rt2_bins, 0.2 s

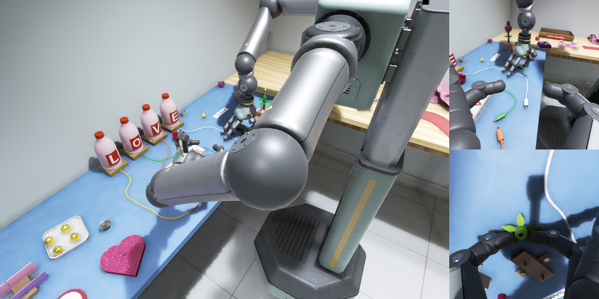R 404 -23 787, 4 5 -100, 66 75 6, 16, tips 0 -21 128, 23 95 136, 0 13 129, -23 95 135. L 350 319 993, 13 -98 -14, -99 -14 0, 46, tips 0 33 129, 23 -96 135, 0 -31 131, -23 -103 129. Base. Camera -28 801 1492, 42 -63 -65, -85 -52 -4

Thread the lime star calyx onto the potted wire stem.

0 128 128 140 128 128 128 253 128 129 128 128 129 127 128 128 129 128 128 128 128 128 128 128 128 128 161 128 128 128 128 128 128 128 128 128 128 128 128 128 128 128
